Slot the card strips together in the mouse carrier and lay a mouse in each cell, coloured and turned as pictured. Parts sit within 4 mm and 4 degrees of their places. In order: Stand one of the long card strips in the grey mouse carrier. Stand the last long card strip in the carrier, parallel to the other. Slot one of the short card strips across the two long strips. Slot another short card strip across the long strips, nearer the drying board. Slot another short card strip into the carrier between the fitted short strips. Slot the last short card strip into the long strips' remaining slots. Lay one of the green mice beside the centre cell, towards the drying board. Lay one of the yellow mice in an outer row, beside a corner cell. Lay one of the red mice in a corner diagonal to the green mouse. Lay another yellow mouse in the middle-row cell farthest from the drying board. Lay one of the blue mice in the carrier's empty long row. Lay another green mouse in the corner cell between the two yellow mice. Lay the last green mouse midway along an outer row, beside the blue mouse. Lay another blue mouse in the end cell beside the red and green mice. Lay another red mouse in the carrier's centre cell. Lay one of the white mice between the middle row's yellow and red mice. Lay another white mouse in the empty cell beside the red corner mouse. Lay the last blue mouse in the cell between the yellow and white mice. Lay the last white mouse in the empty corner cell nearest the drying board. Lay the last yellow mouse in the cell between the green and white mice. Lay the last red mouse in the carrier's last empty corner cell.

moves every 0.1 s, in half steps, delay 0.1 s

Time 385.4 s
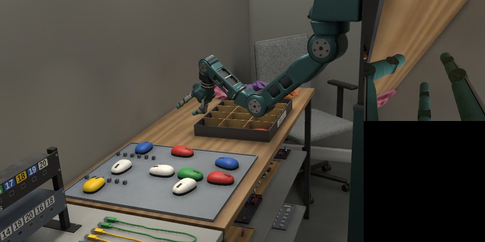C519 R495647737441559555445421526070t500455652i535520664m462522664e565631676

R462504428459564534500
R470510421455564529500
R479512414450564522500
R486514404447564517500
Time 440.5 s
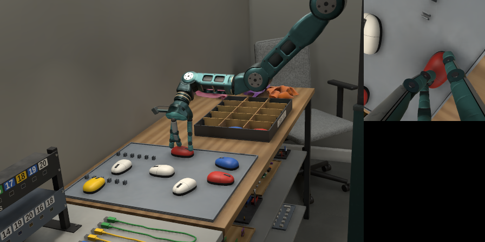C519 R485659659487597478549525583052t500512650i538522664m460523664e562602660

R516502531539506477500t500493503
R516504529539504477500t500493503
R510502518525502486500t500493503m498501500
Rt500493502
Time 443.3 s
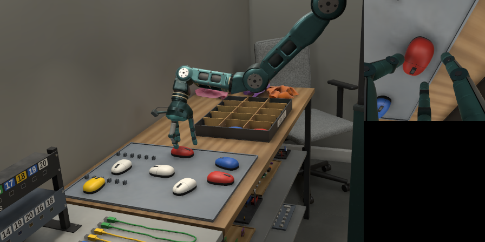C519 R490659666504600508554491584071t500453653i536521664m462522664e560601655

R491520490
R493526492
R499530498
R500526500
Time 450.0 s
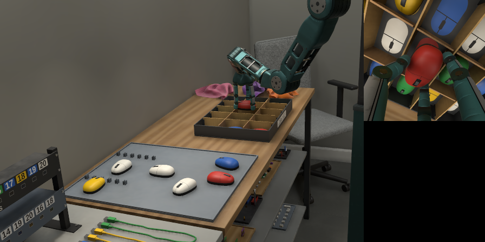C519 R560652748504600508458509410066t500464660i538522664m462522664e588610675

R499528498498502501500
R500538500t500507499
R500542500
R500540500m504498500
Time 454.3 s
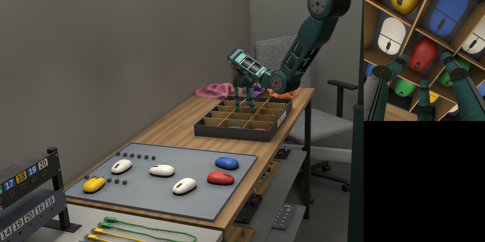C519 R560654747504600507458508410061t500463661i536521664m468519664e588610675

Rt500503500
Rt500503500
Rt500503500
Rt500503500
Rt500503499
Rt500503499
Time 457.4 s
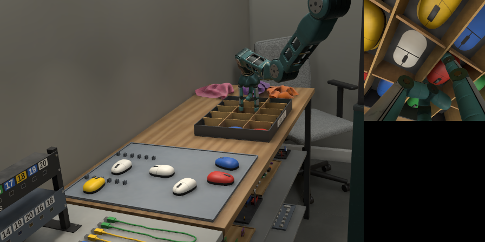C519 R566661761498600497463497407056t500530606i536521664m468519664e590603687

R500520500
R500512500
R499508498
R497504499500496500500
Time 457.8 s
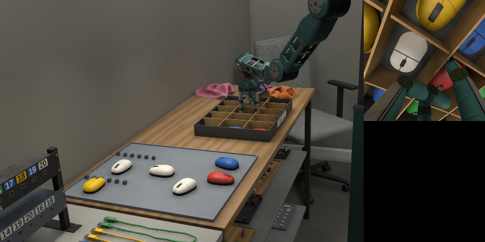C519 R566664761498600497463497407056t500530607i536521664m468519664e590603688

R497500499500494500500
R497498497
R497500497
R497500497
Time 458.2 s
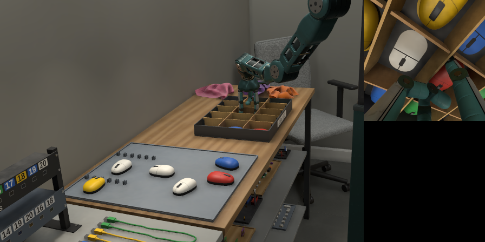C519 R565665761498600497465497406056t500530607i536521664m468519664e590603687

R497500497
hold
hold
hold
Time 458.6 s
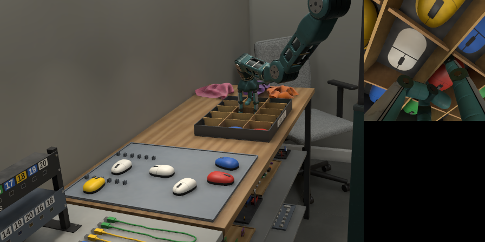C519 R565665760498600497465497406056t500530607i536521664m468519664e590603687

R503498501500502500500
R503494501
R501486502
R500474500
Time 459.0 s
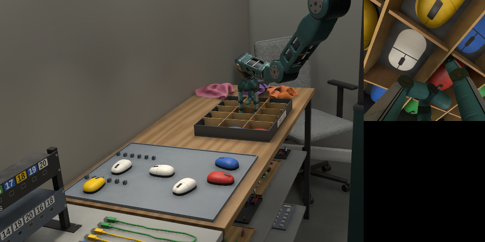C519 R565664760498600497464497407056t500530607i536521664m468519664e590603687

R500464500
R500460500
R499460496
R489474474505504496500
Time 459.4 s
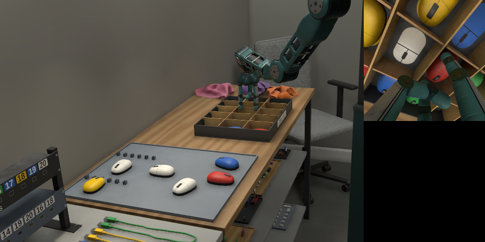C519 R565656760498600497464497407056t500530607i536521664m468519664e590603687

R480492450511508494500
R475500437513510494500
R477500440513510494500
R486500463507506496500
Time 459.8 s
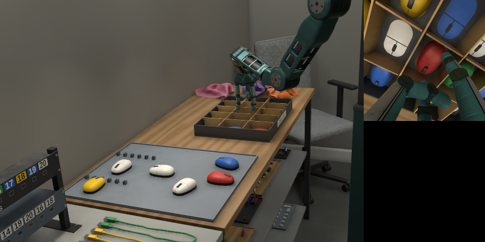C519 R560654749503600507458507409056t500530607i536521664m468519664e588610676

hold
hold
hold
hold
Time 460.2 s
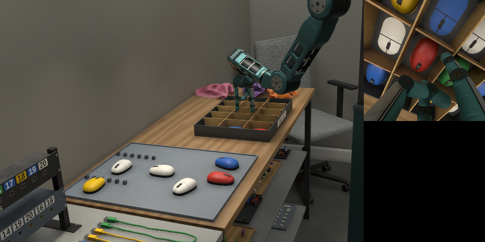C519 R560654747503600507458508410056t500530607i536521664m468519664e588611674

hold
hold
R497500499
hold
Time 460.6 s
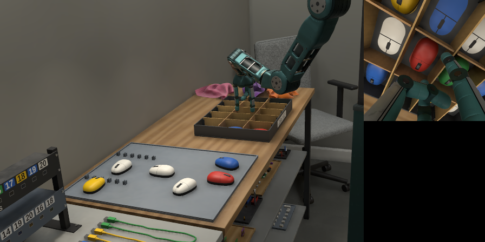C519 R560654747503600507458508410056t500530607i536521664m468519664e588611675

hold
hold
hold
hold
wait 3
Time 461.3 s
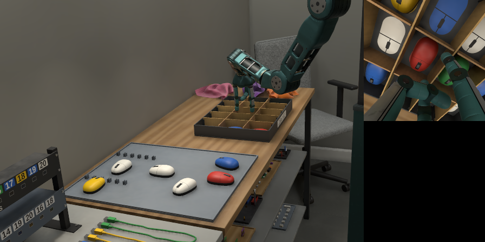C519 R560654747503600507458508410056t500530607i536521664m468519664e588610675

R501500502
hold
hold
hold
Rt500497506i502501500m495503500
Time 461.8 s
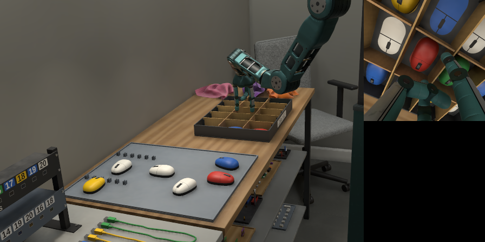C519 R560654747503600507458508410056t500530607i536521664m468519664e588610675

Rt500480529i511507499m486508499
Rt500443548i524514495m472516495
Rt500403540i529517491m468518491
Rt500407516i527516489m468518488
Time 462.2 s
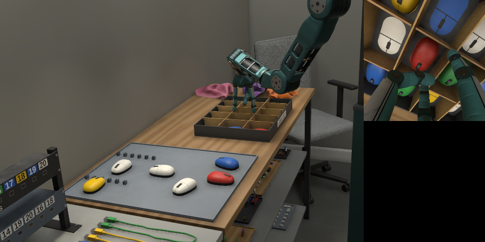C519 R560654747503600507458508410082t500477655i555532661m447531662e588610675

Rt500440498m480512490
Rt500475494
hold
hold
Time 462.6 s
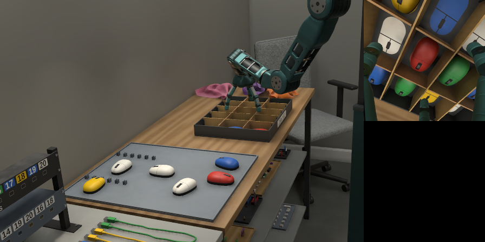C519 R560654747503600507458508410148t500417653i572542653m428542653e588610675

R502492499t500510500i495497500m504498500
R499484496t500515500i490494500m510495500
R491484484500498500500t500512500i489494500m510494500
R481484466501494502500t500507500i491495500m510494500
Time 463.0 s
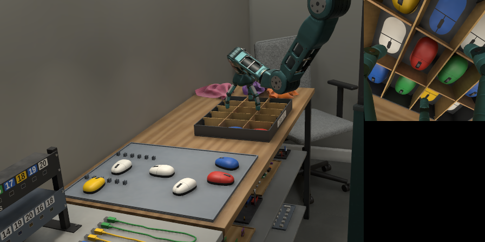C519 R559652747503600507458508410133t500428653i565538653m434538653e588610675

R473488448503490501500t500504500i496498500m504498500
R466488435503486501500i497498500m504498500
R460490422501484502500t500499501i491495501m508495501
R453492412501482502500t500496500i499499500m501499500
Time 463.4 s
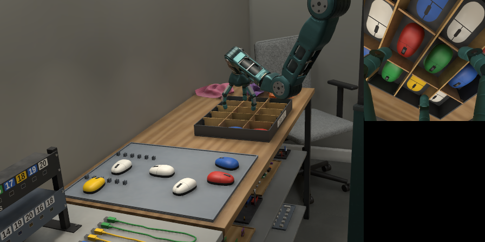C519 R552648732501600509467509406117t500433653i558533653m442533653e588615665

R447494401501478502500t500499500i498499500m501499500
R445494394501476502500t500511500i489494500m512493500
R443494388501474502500t500503499i502501499m499501499
R441494382503472501500
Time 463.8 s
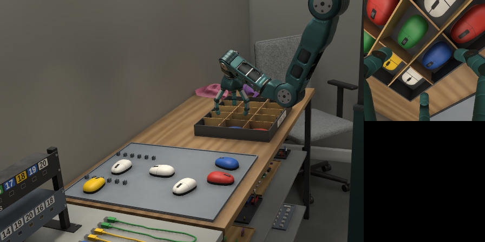C519 R541647713499599510482510402105t500436653i551530653m449530653e589618657

R439496377503470501500
R438496373501470502500i504502500m496502500
R435496372501468502500
R435498370501466502500
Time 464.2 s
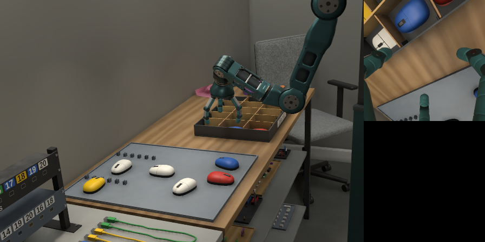C519 R528646686495599512504513401117t500433652i558533652m442533652e589619646

R437498369503466501500
R437500369503466501500
R437500369503466501500
R438502373504466501500
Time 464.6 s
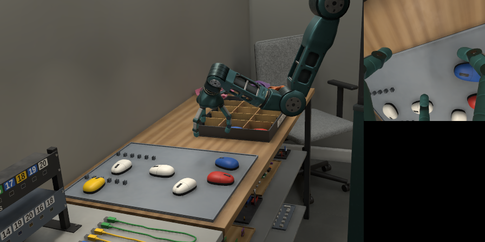C519 R514646657491599514529516406118t500433652i558534652m442534653e585619636

R440502374505468503500
R444502377505470503500
R447504383504470501500
R450506390504472501500
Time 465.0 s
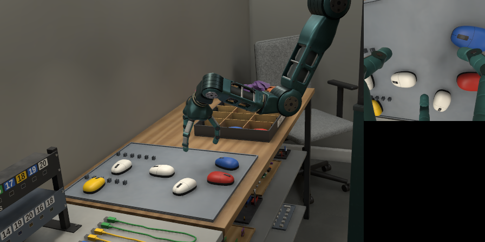C519 R501646630487598516551520416118t500433652i558534652m442534653e578615626

R455508399505474503500
R459510406503476503500
R465514417503478501500
R468516428503480501500
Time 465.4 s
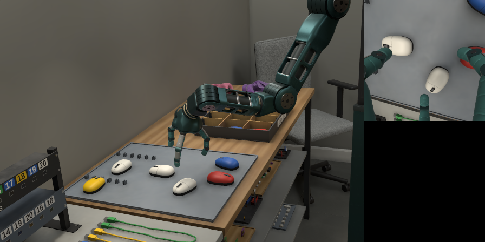C519 R491649608483597517565524428118t500433652i558534652m442534653e571609615

R475518443503484503500
R482522457501488504500
R491528478
R498530494
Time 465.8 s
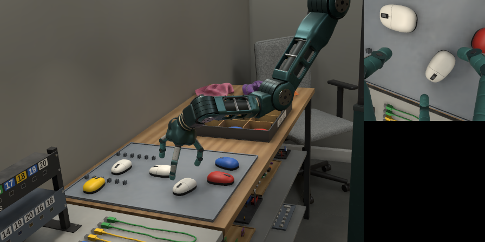C519 R486653596480597517573526436118t500433652i558534652m442534653e567604609

R501518502500500500500
hold
hold
R500512500
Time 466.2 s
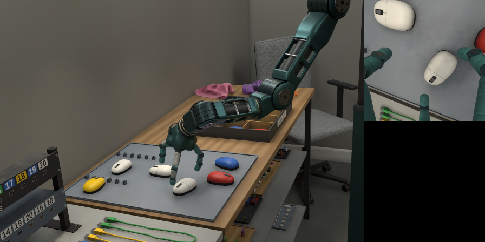C519 R486656596480597517573526436118t500433652i558534652m442534653e567603608

R500526500
R500530500
R500526500
R500520500
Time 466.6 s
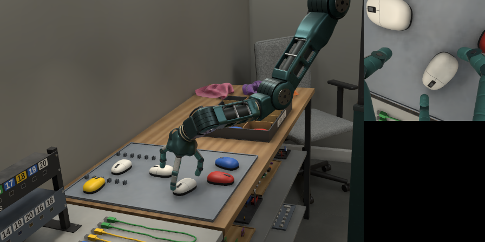C519 R486662596480597517573526436118t500433652i558534652m442534653e566603608

R500514500
R500508500
hold
hold
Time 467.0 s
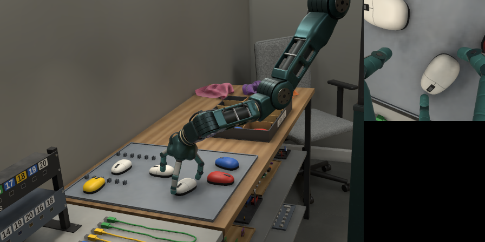C519 R486664596480597517573526436118t500433652i558534652m442534653e566602608

hold
Rt500515505i495497503m505497503
Rt500541508i481489508m519489508
Rt500566501i467481509m533481509
Rt500578484i461478505m539478505
Rt500561478i471483503m529483503
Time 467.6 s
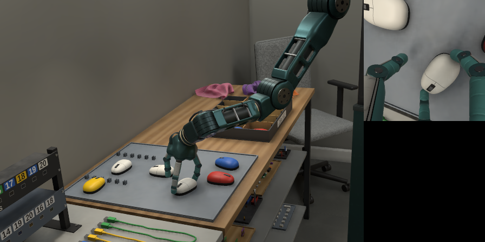C519 R486664596480597517573526436068t500484659i548528661m453527661e566602608

Rt500536481i472484500m527485500
R501512502499500498500t500527480i472484499m527485499
Rt500521484i470483499m528484499
R501514502t500495503i465480498m535480497
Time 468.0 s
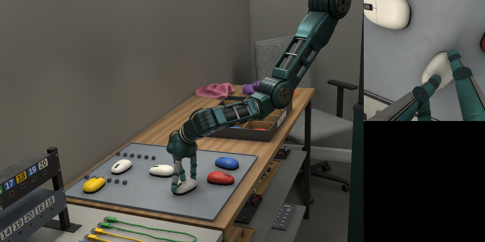C519 R486663596480597516573526436074t500530640i547527663m455526664e566602608

Rt500496504i479488500m521488500
Rt500496504m519489500
Rt500496503
Ri478487500
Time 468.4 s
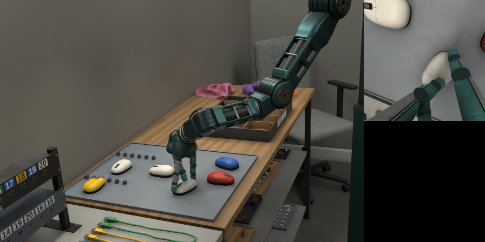C519 R486663596480597516573525436075t500531639i548528663m456525664e566602608

Ri477486500m518490500
Rt500495503i486491501m510495501
Rt500495503i486491501m511495501
hold
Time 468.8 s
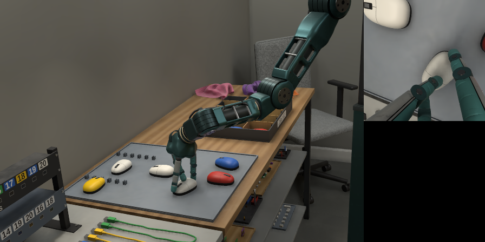C519 R486663596480597516573525436072t500526643i548528663m456526664e566602608

hold
R501506504t500494504
R501496504t500494504i489494501m507496501
R501482504t500494504
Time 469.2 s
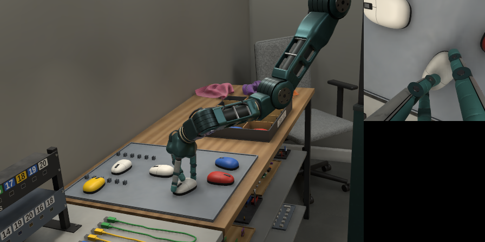C519 R486662596480597516573525436069t500521645i548528663m456525664e566603608

R504470501499502498500t500493504
R513478489487502487500t500493503i493496501m504498500
R521494481474504473500t500493503i497499500m502499500
R524502477470506466500t500493503
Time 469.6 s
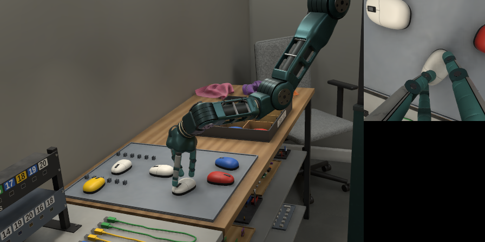C519 R487658595485598513573520435051t500513650i539522664m462522664e566603609

R524504477470504466500t500493503
R514502485481502479500t500493503
R505500496t500493503
Rt500493502
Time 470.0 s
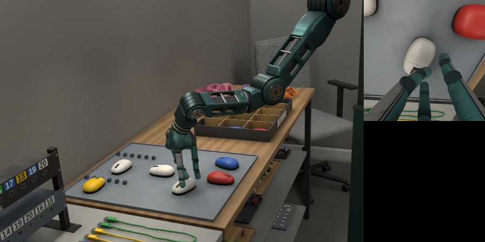C519 R492659590506600493572491432041t500504654i533519664m463521664e561599611

Rt500493502
Rt500493502
Rt500493502
Rt500493502
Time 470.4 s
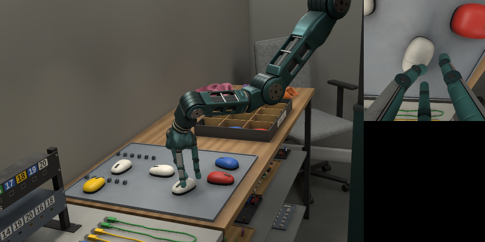C519 R492659590507600493572490432041t500496657i533519664m463521664e561599611

Rt500493502
Rt500493501
Rt500493501
Rt500493501
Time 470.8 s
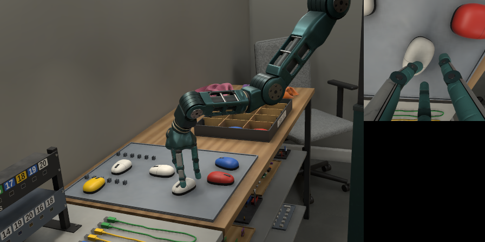C519 R492659590506600493572490432046t500487659i533519664m463521664e561599611

Rt500493501
Rt500493501
Rt500493500
Rt500493500
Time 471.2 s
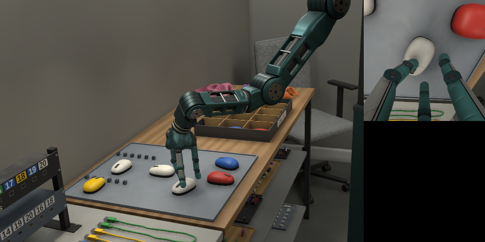C519 R492659590506600493572490432052t500478660i533519664m463521664e561599611

Rt500493500
Rt500493500
Rt500493499
Rt500494499
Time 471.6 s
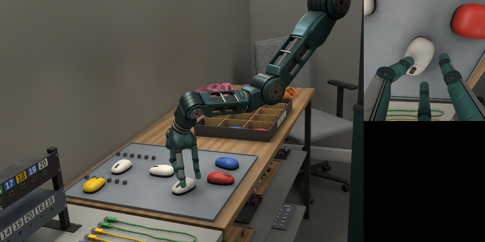C519 R492659590506600493572490432058t500470660i533519664m463521664e561599611

Rt500495499
Rt500495498
Rt500495498
Rt500495498
